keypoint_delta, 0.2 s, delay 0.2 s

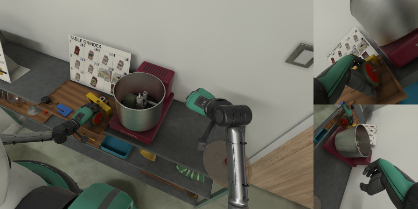R 190 474 362, 38 82 42, -75 1 67, 26, tips 15 26 124, 21 67 125, 4 67 125, -13 68 122, -27 70 109. L -281 775 512, 17 84 51, -36 53 -77, 95, tips 15 8 124, 21 -101 126, 4 -102 126, -13 -103 122, -28 -101 103. Base. Camera 833, 6 78 62, 100 -8 0

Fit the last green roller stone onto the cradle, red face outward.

R500500500497500503503500497t500500500i501500500m500501500r500500500l500501500 L499501500503495506498504494t500494500i500502500m500505500r500505500l500512506 B500500500
